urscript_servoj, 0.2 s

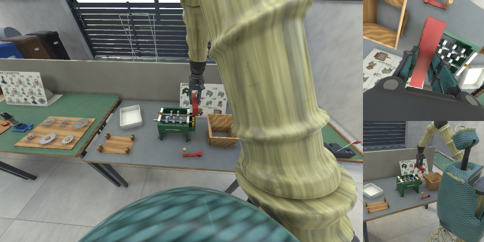R joints 146 -10 -19 110 28 -44 165, 695 -307 336, 0 1 -100, 29 96 1, 31. Torso joints 701. Base. Head -19 46. Camera 127 -26 791, 66 -23 -72, -32 -95 0
servoj([2.5495, -0.1773, -0.3244, 1.9159, 0.4946, -0.7597, 2.8822])
rq_move(184)
set_torso([0.701])
set_base([0.000, 0.000, 0.0000])
set_head([-0.3306, 0.7992])

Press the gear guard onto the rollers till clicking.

servoj([2.5056, -0.1756, -0.3381, 1.9137, 0.5221, -0.7283, 2.9290])
rq_move(255)
set_base([0.000, 0.000, 0.0002])
